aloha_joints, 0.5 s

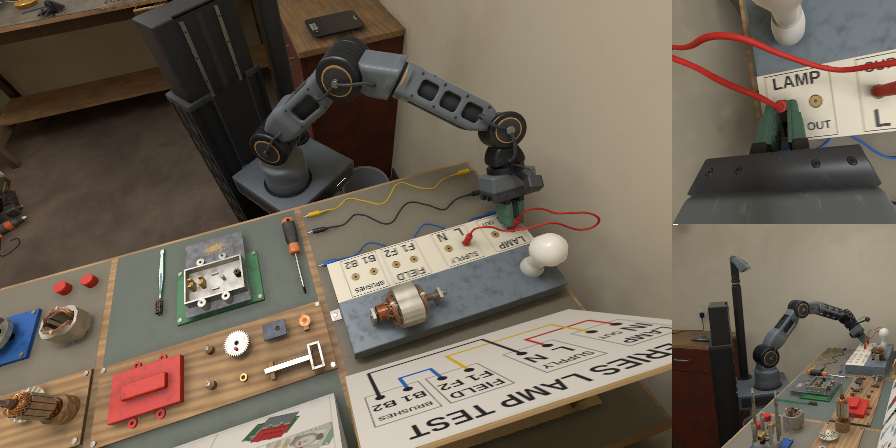R joints -20 37 73 -40 50 75, 675 124 72, 54 -33 -77, -55 -83 -3, 12. Torso joints 311. Base. Camera 677 -396 643, -42 40 -82, 76 65 -8
[-0.349, 0.652, 1.279, -0.704, 0.875, 1.315, 0.12, 0.311, 0.000, 0.000, 0.000]

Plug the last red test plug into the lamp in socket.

[-0.349, 0.648, 1.284, -0.709, 0.869, 1.321, 0.28, 0.311, 0.000, 0.000, 0.000]
